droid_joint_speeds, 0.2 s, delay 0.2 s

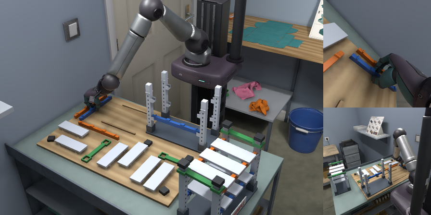R joints 14 51 -11 95 119 -41 -66, 484 -311 31, -16 -13 -98, 7 -99 12, 17, tips 15 31 124, 23 62 125, 6 63 125, -10 40 66, -21 39 60. Torso joints 733. Base. Camera 1461 785 969, -68 -49 -55, -57 82 -2

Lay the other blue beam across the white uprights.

[0.00, 0.00, 0.00, 0.00, 0.00, 0.00, 0.00, 0.89, -0.001, 0.018, 0.000, -0.001, -0.021, -0.001, 0.000, -0.022, -0.001, 0.000, 0.000, 0.000, 0.000, 0.000, 0.000, 0.000, 0.000, 0.000, 0.00]
